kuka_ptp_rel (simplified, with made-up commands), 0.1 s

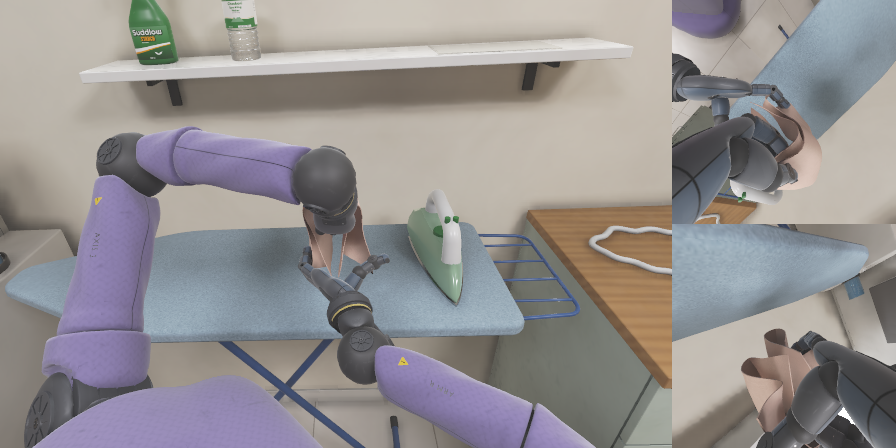R joints 101 -8 -90 93 -16 -41 -14, 526 263 1036, 86 37 34, -32 92 -21, 83, tips 17 -31 90, 26 113 92, 7 113 92. L joints -25 140 73 117 83 -105 -76, 525 293 1132, 77 64 -5, 5 3 100, 0, tips 16 -32 107, 26 -47 108, 7 -48 108. Torso joints 183. Camera 143 -130 1420, 58 63 -51, 72 -70 -5

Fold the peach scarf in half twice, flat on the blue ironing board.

; hold
